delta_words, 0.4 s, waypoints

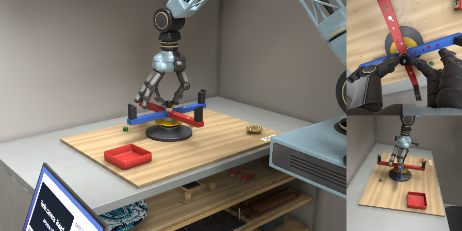R -13 418 1556, 0 100 -1, -96 0 -29, 24, tips 0 -24 175, 30 95 176, 0 23 178, -30 108 170. Camera 559, 0 29 96, 100 0 0

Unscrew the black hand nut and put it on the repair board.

R right 1 up 1 ccw 46 close 15t500510497i500500500m500483494r500500500
